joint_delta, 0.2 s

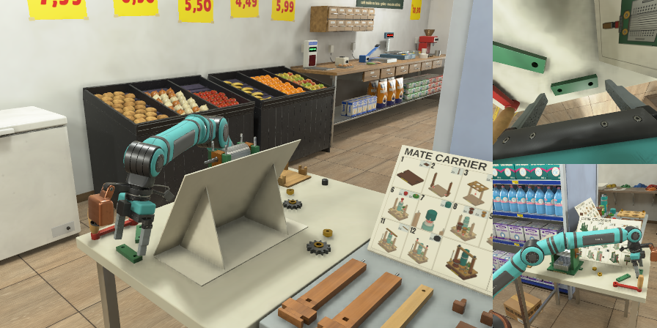R joints 39 46 42 -9 78 33, 863 -703 856, 9 -26 -96, 95 31 0, 110. Base. Camera 1889 -863 1401, -85 42 -31, 44 90 0

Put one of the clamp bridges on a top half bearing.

R499496527496475510501 B500500500
